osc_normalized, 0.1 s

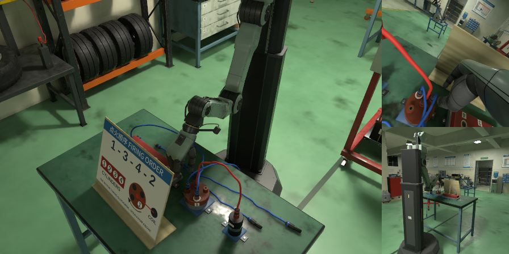R 719 -22 975, 5 13 -99, 93 -36 0, 17, tips 20 31 149, 20 81 150, 8 53 90, -13 49 80. Base. Camera 1470 389 1920, -68 -35 -64, -45 90 -1

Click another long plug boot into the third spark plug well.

[-0.011, -0.008, 0.093, 0.000, 0.000, 0.000, 0.67, 0.001, -0.013, 0.000, 0.000, 0.021, 0.001, 0.000, 0.000, 0.000, 0.000, 0.000, 0.000, 0.000, 0.000, 0.000]
